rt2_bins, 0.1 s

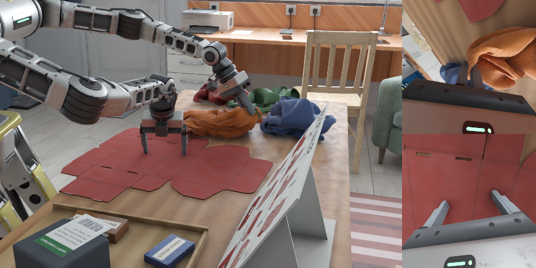R 451 66 17, 1 26 -97, 100 -3 0, 100. L 703 200 91, 54 -15 -83, -48 75 -46, 8. Base. Camera 579 -1168 534, -2 93 -35, 100 2 1

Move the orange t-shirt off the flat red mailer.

0 128 128 128 128 128 128 23 128 127 127 128 127 127 242 128 128 128
